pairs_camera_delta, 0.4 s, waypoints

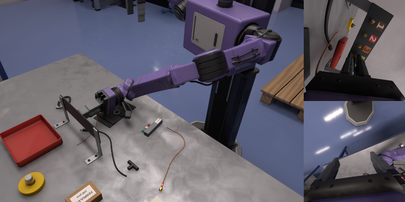R -68 -363 994, 1 78 63, 49 54 -68, 94. L -238 45 815, -73 44 -53, 16 -64 -75, 14. Base. Camera 623, -1 -78 -63

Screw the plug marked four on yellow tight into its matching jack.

R: position x=+0 y=+0 z=+0 | L: position x=+0 y=+0 z=+0 rotation rx=+0.7 ry=-0.5 rz=+0.6 grip=-14 | base forward=+0 left=+0 turn_left=+0.0
